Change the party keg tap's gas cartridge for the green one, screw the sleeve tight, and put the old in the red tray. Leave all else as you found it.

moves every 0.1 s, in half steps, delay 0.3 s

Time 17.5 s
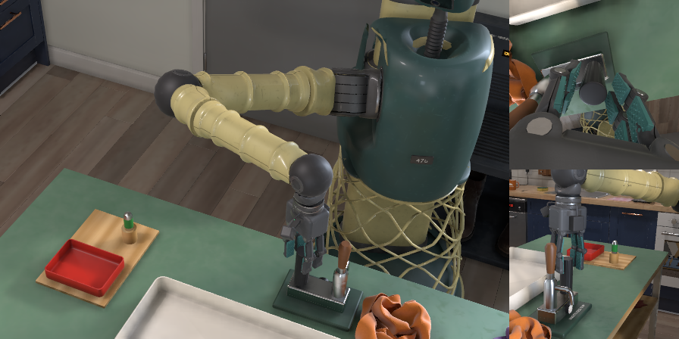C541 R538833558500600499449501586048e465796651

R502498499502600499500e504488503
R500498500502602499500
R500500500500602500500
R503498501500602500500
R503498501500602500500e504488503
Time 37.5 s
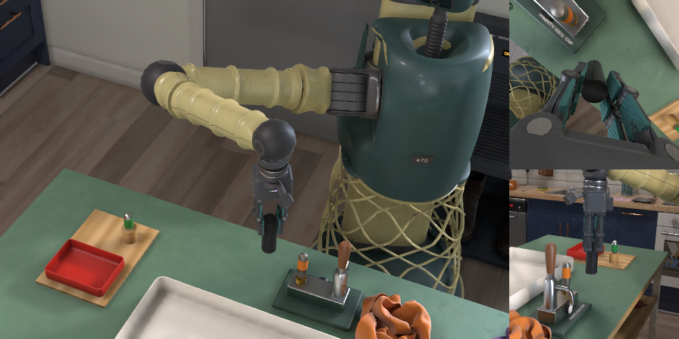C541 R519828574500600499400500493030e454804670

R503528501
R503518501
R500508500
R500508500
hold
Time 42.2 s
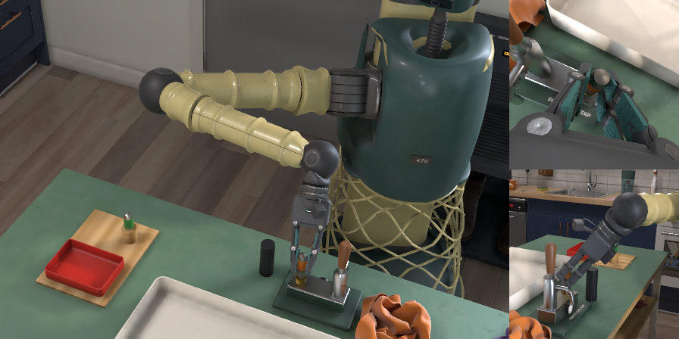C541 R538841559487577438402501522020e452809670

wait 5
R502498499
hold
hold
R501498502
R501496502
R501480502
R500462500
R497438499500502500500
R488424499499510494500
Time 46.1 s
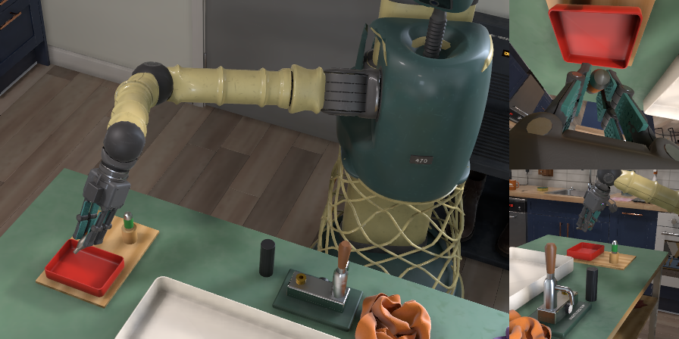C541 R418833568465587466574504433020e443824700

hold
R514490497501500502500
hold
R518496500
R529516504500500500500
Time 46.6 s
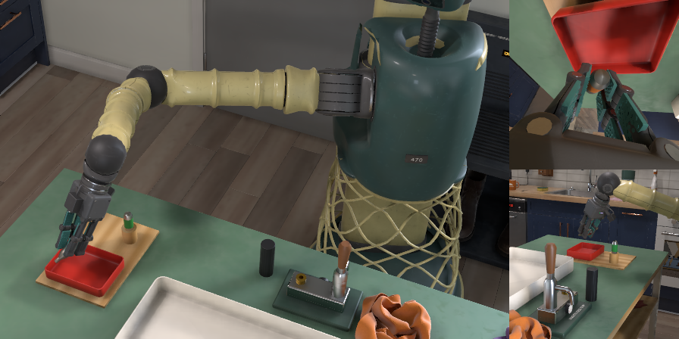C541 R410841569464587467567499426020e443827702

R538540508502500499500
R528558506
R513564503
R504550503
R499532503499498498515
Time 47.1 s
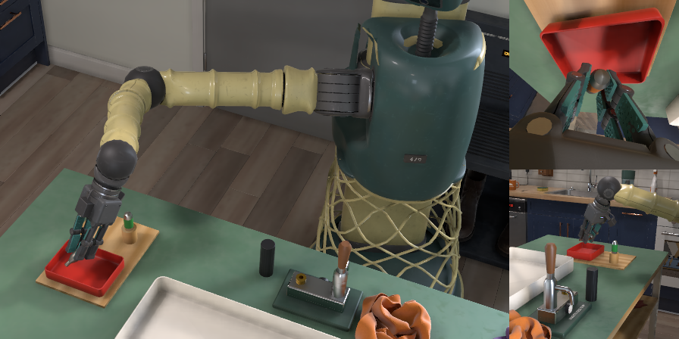C541 R416846569464587467566500425020e443827703

R498516501
hold
hold
hold
hold
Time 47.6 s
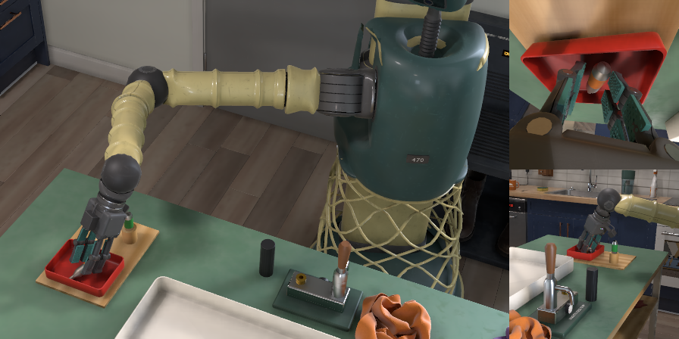C541 R417855570464587467567499426035e443831706

hold
R500502500
R500504500
R500504500
hold
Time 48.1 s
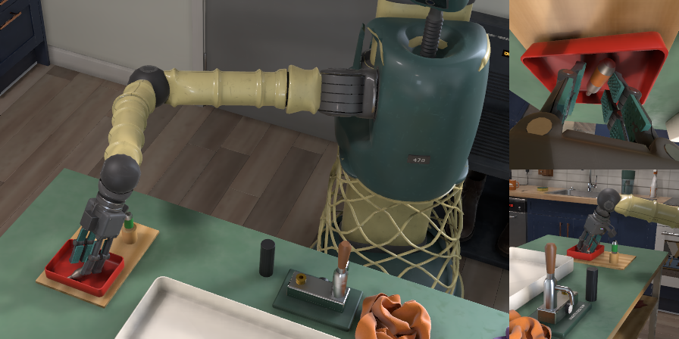C541 R416856570465588467567499426035e442831706

hold
hold
hold
R509472504503496501500
R514442511505488506500
R526424521512464516500
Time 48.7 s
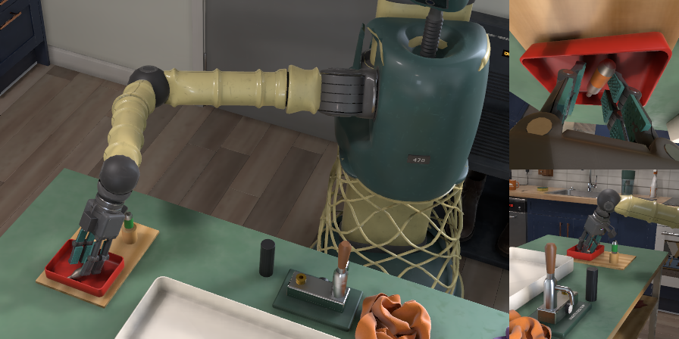C541 R416856570465588467567499426035e442831706

R535424530523440524503
R534436532529426532500
R534454532532418538503
R531466531534414541500
R529466532536414540500
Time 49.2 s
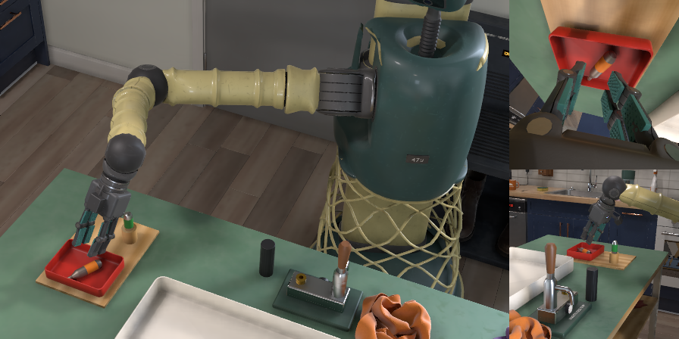C541 R420842574464587466583514447038e442830707

R528468533537416539500
R527470531536416540504
R525478532537416542500
R523486533539418543500
R523498533539420543500
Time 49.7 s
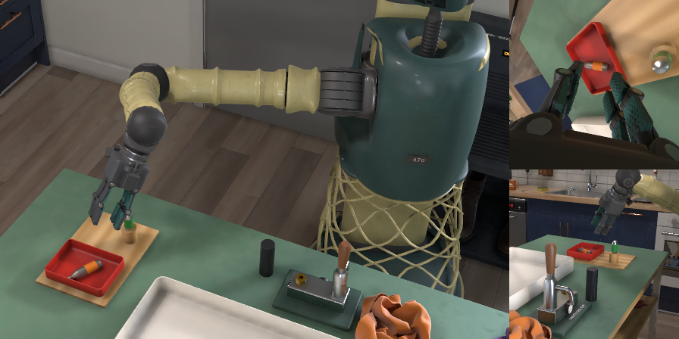C541 R429830583460584463580552530041e442832712

R524508530539420543504
R523520533541420542500e500520540
R523532533541422542500e502516544
R522542531539426543500
R520542528535432539503
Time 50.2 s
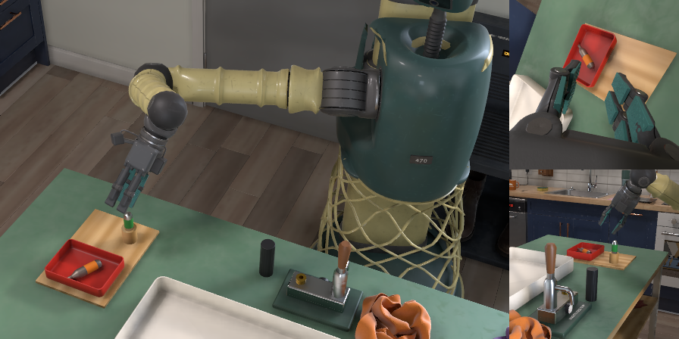C541 R437827592455580460508548587049e442838719

R520530522528448529500
R514518515519466520500
R512506505510484511500
hold
hold
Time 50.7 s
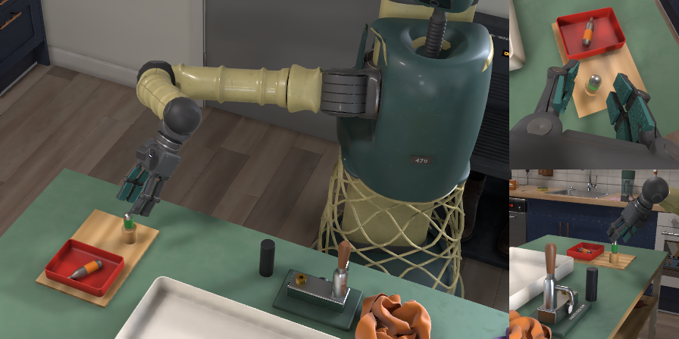C541 R442837600453577457440507579052e444843730

R504498500500500500500
R502502499500500500495
R489516492
R477528485500500500491
R471536481
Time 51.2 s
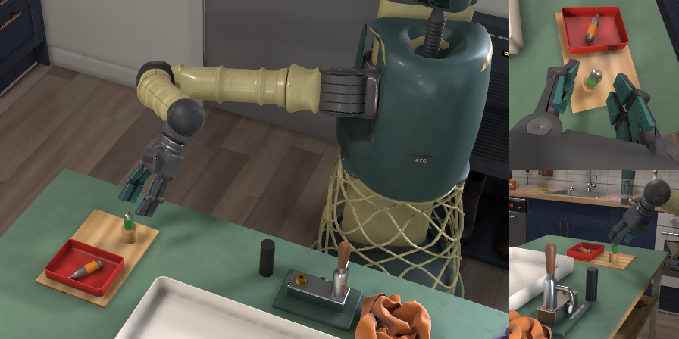C541 R443838601453577457434501575052e444844731

R471536483
R479528488
R489514492
hold
hold
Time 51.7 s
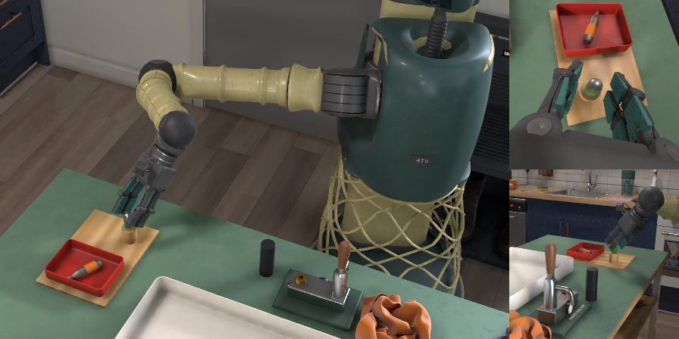C541 R438845597453577457434501575043e444844731

hold
R506496499501500502460
R506498499501500502460
R506498499500500500460
hold
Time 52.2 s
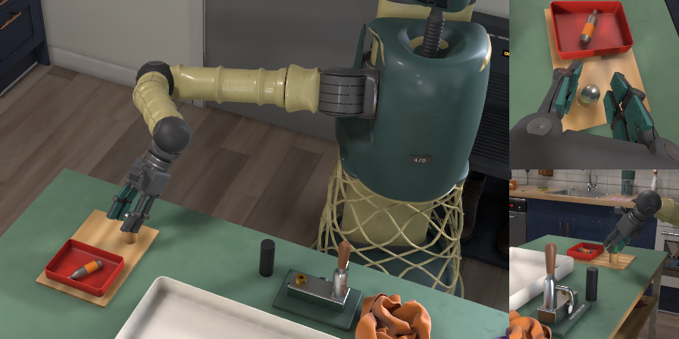C541 R436847596453577457434501575043e444844731

hold
hold
R500476500
R500450500
R500426500
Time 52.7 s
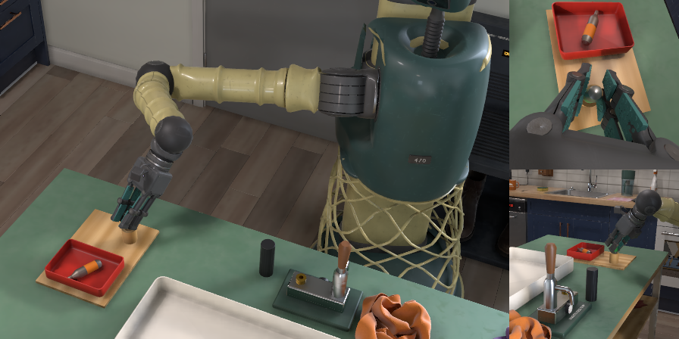C541 R436847595453577457434501575020e444844731

R506414499
R527406491500496500500
R555410480500490500500
R586440466501486502500
R610476456501482502500
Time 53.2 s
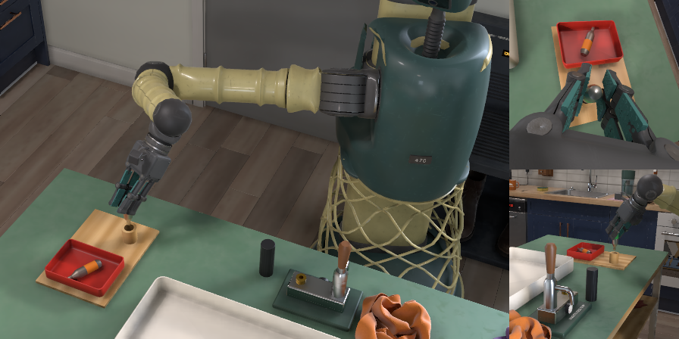C541 R436832596453577457434501575020e443841726

R622494453500478500500
R623498455500478500500
R624500457500478500500
R620502454499478498500
R616504454499478498500
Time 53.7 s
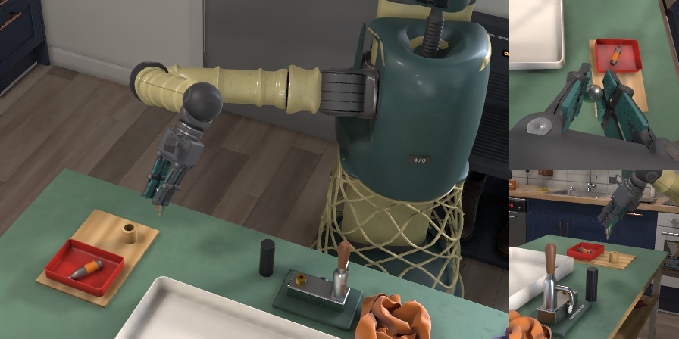C541 R460819586459577451423500564020e442831711

R614504455499476498500
R612504456499476498500e515466435
R616502456499478498500e518466429
R623500455499478498500e523464424
R623500455499478498500e526462422
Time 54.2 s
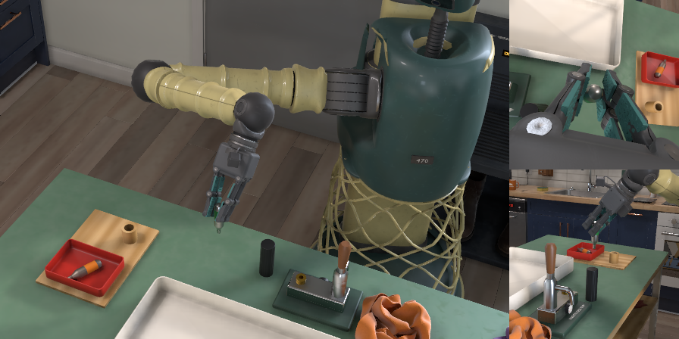C541 R493819573469577443412500547020e444820695

R619504456499478498500e529466423
R611512458499478498500
R581536471500484500500
R544556485499492498500
R515554495499496498500
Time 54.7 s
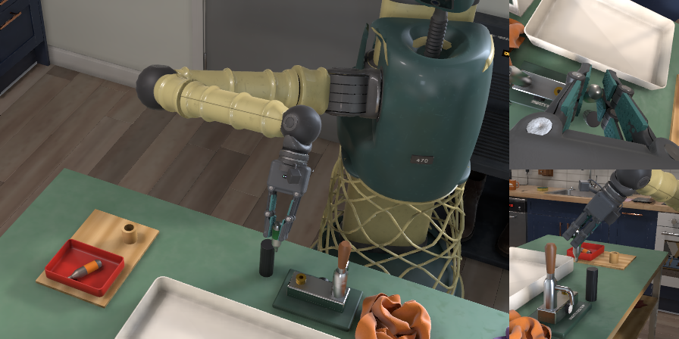C541 R526819561482577438404500529020e451809674

R504540498
R503518501
R501504502
hold
hold
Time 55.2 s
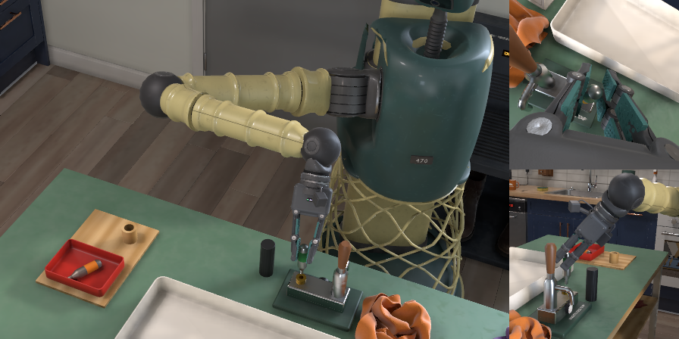C541 R537831556487577437402500521020e454809667

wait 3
R503498501
hold
hold
R501498502
hold
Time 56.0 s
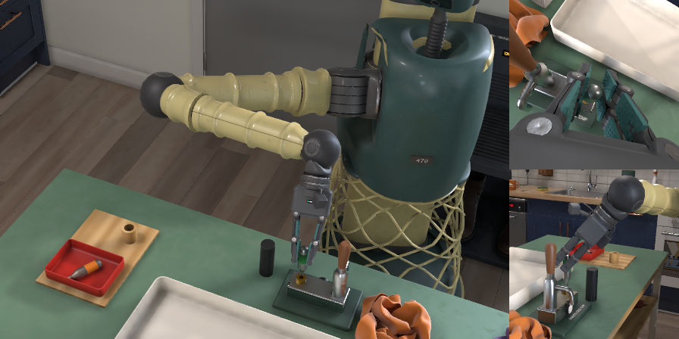C541 R538831556487577437402501521020e453810667

R500500500
R499506498
R499510498
R500510500
R503508501
R503508501
R500510500
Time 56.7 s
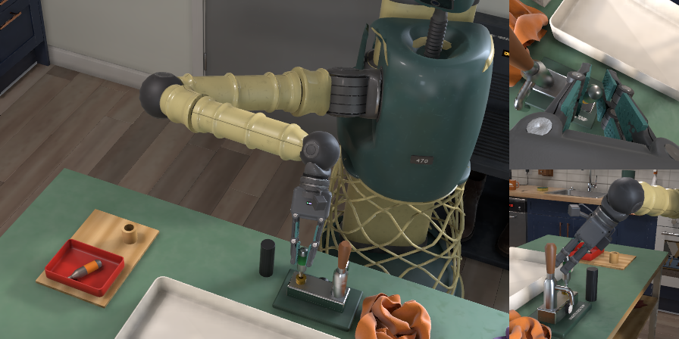C541 R537833556487577437402501521020e453810667

R500512500
R502510499
R502508499
R501504502
R501502502
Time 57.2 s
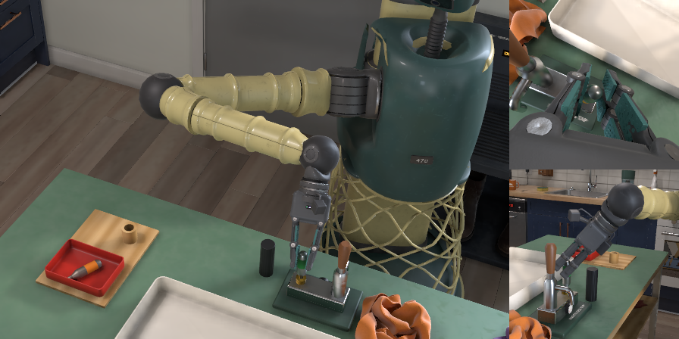C541 R537836556487577437402500521020e453811667

hold
R502502499503500501500
hold
hold
R500502500500500500530
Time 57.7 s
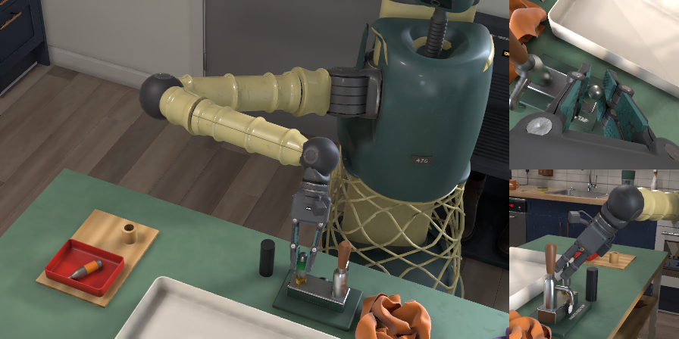C541 R537837556487577437402500521020e453811667

hold
hold
hold
R503498501
hold
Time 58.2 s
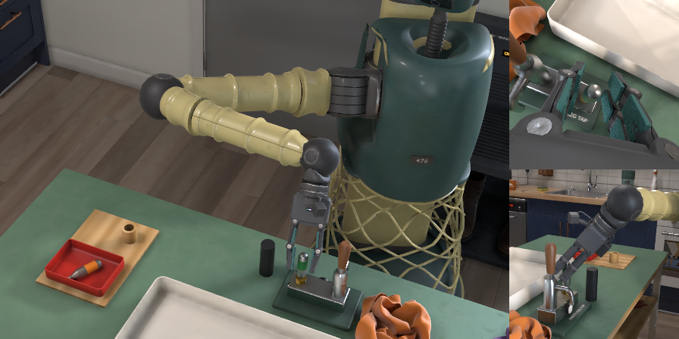C541 R537837556487577438402500521048e453811667

R504486507
R504462518e498496505
R494438532511506495500
R472420543530514488500
R452426548548524480503
R436456552562532476500
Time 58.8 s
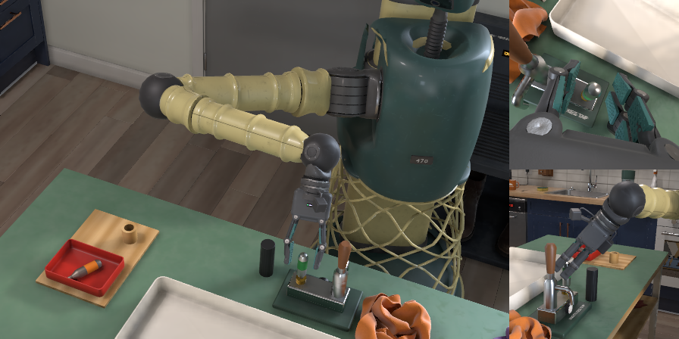C541 R538833558487577438402500521050e453811667

R437506545562530476500
R448556535551526481500
R461576526538520488500e492530502
R475562517525512492500e494526501
R489536510513506496500e495518503
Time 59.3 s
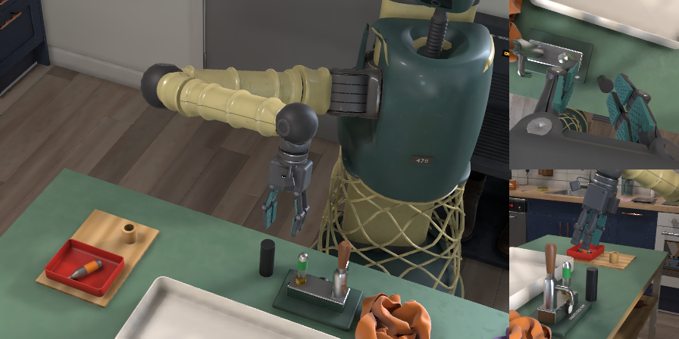C541 R525821571494597478410504543053e454805669

R498512505506504499500
hold
hold
hold
R503518501
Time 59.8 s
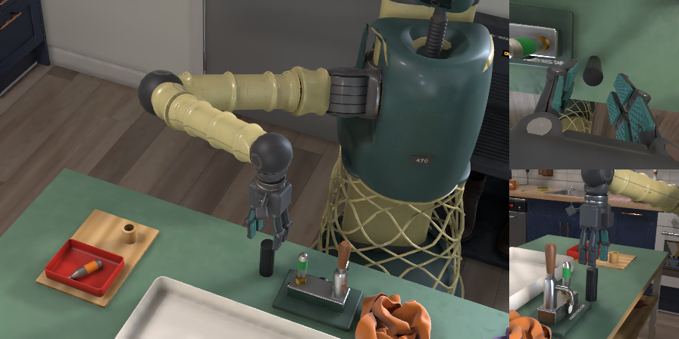C541 R518834575501600499415501553053e452811670

R503538501500500500495
R503546501
R503544501
R503532501498500501500
R501518502
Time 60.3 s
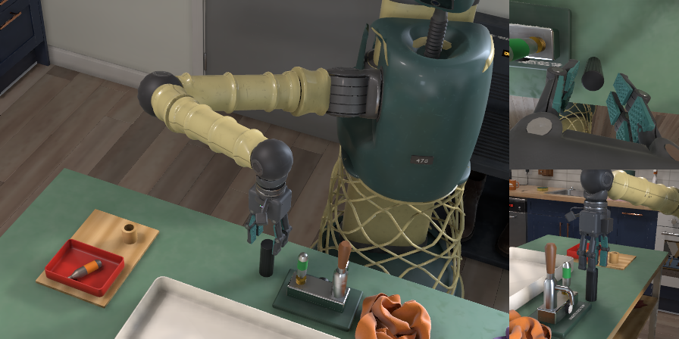C541 R519840575501600500415501553048e452812670

R501506502
hold
R502500499501500502460
R503500501501500502460
R503498501500500500460
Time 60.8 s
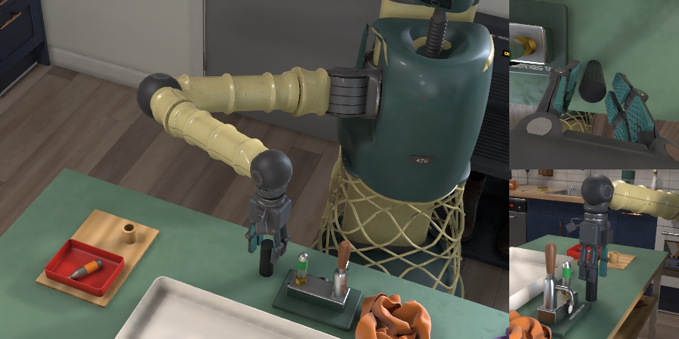C541 R519846575500600499415501553048e451814672

R500498500500500500466
hold
hold
hold
hold
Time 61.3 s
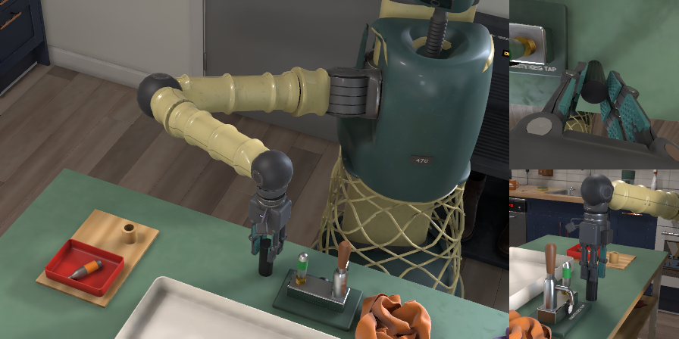C541 R519846575500600499415500553030e451814671

hold
R503474501500496500500
R503446501500490500500
R503416501500486500500
R502398499500484500500
R504386496500482500500e517464476
R513390489500482500500e524456468
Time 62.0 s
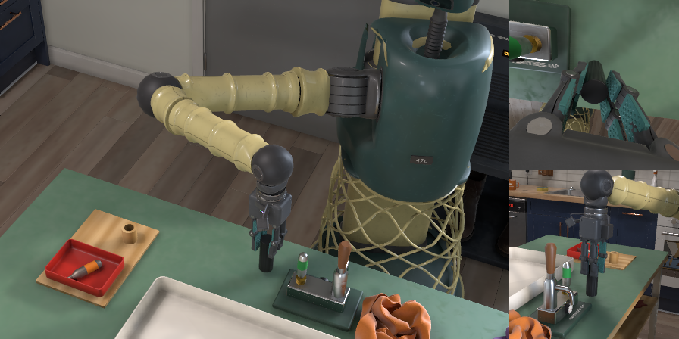C541 R519840575500600499413500550030e452812671

R536410469501478502500e537430462
R559434448501476502500e551408455
R572464438499480503500e557408454
R570490438498484501500e551436455
R549506455497490499500
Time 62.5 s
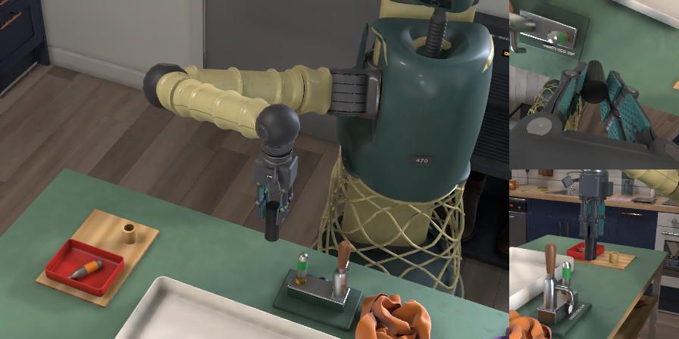C541 R522812572501600499406501534030e458799664

R529514472497494499500
R514510488
hold
hold
hold
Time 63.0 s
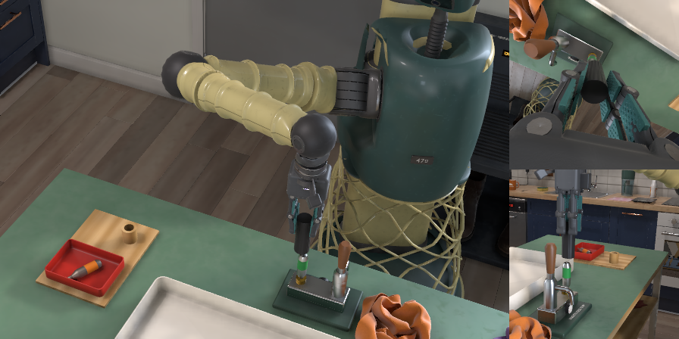C541 R537809558500600499402500521030e469784652

R501522502
R502544504
R501566502
R501576502
R501568502
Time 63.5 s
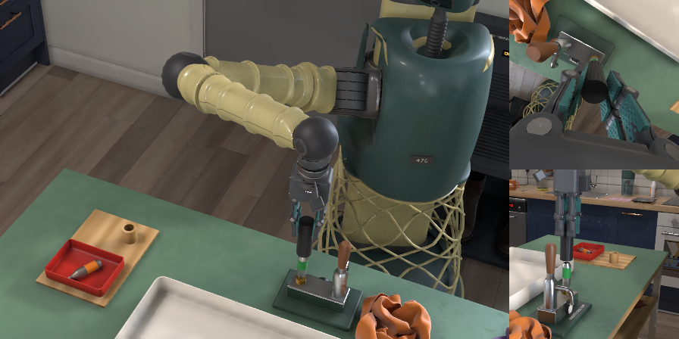C541 R538811558500600499402500520030e469785652

R500548500500496500500
R501528502500476500500
R501514502500452500500
R500504500500434500500
R500502500500426500500
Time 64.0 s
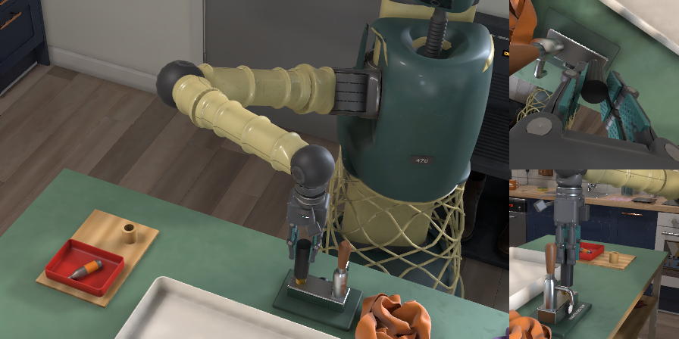C541 R537829558500600499402500519030e466792653

R500504500500434500500
R500506500500450500500
R500510500500472500500
R500514500
hold
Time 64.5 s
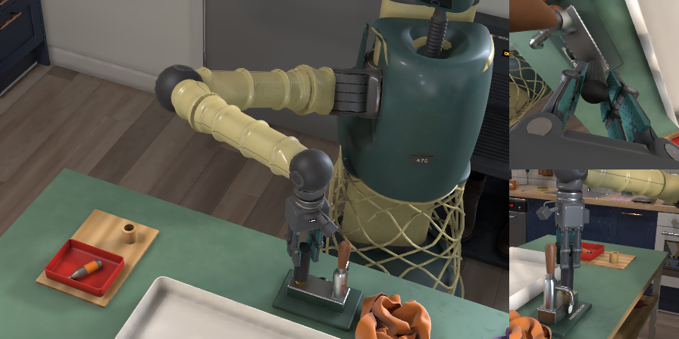C541 R537830558500600499407499462030e465795652

hold
R502510499504534500500e502504495
R501496502503568501500
R501494502500586500500
R501492502500594500500
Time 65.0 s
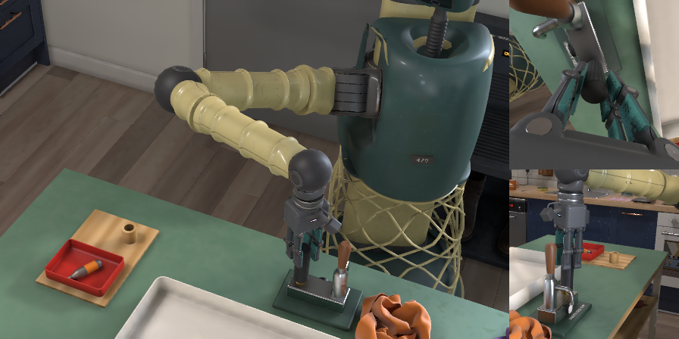C541 R537832558501600498413499451030e464796652

R499492503500584500500
R499492503500558500500
R499492503500506500500
R499492503500452500500
R499494503500420500500
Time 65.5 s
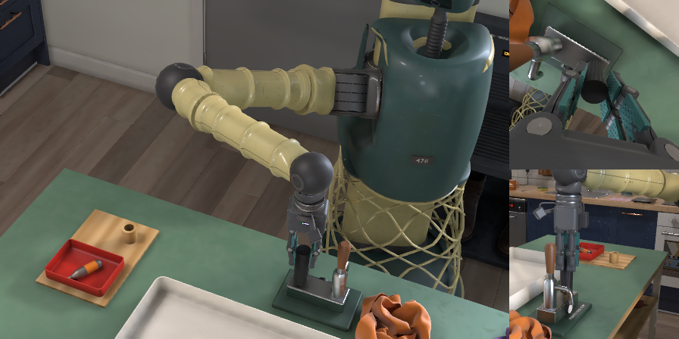C541 R538832558500600499403500523030e465793653

R499496503500408500500e494520496
R499498503500418500500
R499502503500436500500
R499502503500464500500
R499502503500486500500
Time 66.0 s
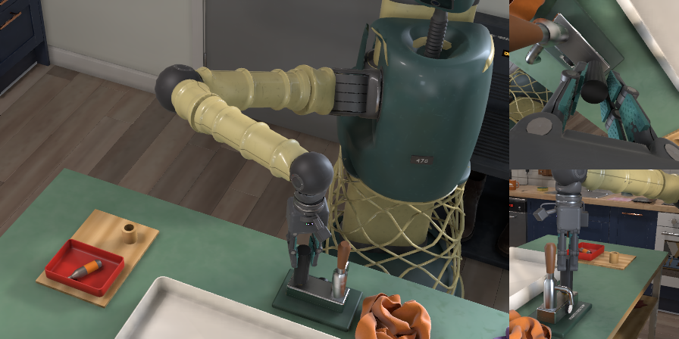C541 R537832558500600499402500480030e465795652

hold
R501502502
R501502502503502501500
R501502502503524501500
R501502502502552499500
